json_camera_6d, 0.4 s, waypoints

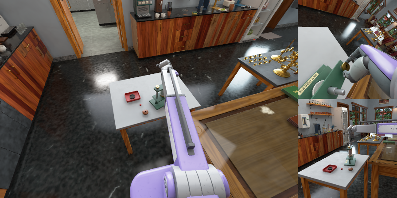R 187 -164 1054, 0 65 76, 76 -49 43, 6, tips 8 28 121, 15 64 122, 7 33 70, -8 29 65, -17 31 56. Base. Head -12 49. Camera 920, 0 -66 -76
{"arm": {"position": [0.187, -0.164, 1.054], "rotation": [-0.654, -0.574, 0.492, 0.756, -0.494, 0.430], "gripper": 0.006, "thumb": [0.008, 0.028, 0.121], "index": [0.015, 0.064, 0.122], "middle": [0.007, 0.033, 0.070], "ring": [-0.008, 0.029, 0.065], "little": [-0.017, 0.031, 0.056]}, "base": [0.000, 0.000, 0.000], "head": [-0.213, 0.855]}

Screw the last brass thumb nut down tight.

{"arm": {"position": [0.186, -0.165, 1.053], "rotation": [-0.657, -0.572, 0.492, 0.754, -0.494, 0.432], "gripper": 0.010, "thumb": [0.009, 0.024, 0.121], "index": [0.015, 0.068, 0.123], "middle": [0.007, 0.033, 0.069], "ring": [-0.008, 0.028, 0.065], "little": [-0.017, 0.031, 0.057]}, "base": [0.000, 0.000, -0.001], "head": [-0.213, 0.854]}
